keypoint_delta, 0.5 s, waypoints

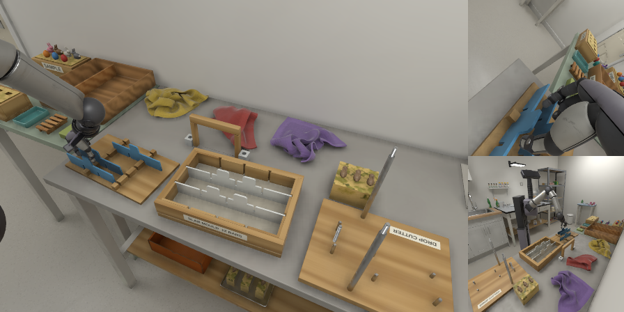R -444 570 625, 0 100 0, -87 0 49, 31, tips 13 9 105, 13 69 105, 5 36 62, -9 34 55. Base. Camera 651, -1 68 73, 100 2 0

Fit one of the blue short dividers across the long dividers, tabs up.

R499515500491500507511500495t500508500i500491500m500501500r500500499
